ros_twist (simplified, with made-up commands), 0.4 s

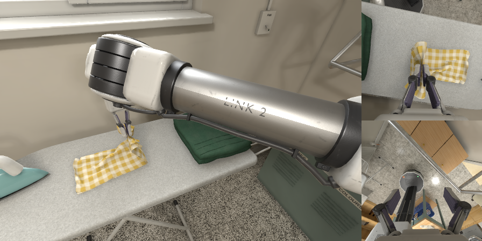R 564 -247 1330, 0 0 -100, 0 -100 0, 96. L 260 773 1002, -24 -29 -93, -80 60 1, 4. Camera -124 451 1461, 72 24 -64, 35 -94 4

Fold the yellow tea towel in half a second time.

right_twist: {linear: {x: 0.001, y: 0.000, z: 0.000}, angular: {x: 0.00, y: 0.00, z: 0.00}}
right_gripper: {position: 0.096}
left_twist: {linear: {x: -0.084, y: 0.057, z: -0.049}, angular: {x: 0.02, y: -0.01, z: -0.07}}
left_gripper: {position: 0.001}
